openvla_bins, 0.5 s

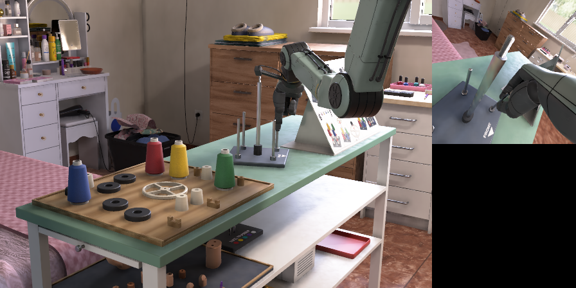R 191 -62 1722, -12 95 30, 16 -28 95, 0, tips 19 41 148, 22 66 150, 8 54 76, -14 52 67. Base. Camera 464, 1 -97 -25

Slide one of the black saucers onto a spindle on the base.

128 128 128 128 128 128 28 128 123 129 127 137 128 128 127 136 129 125 137 128 128 128
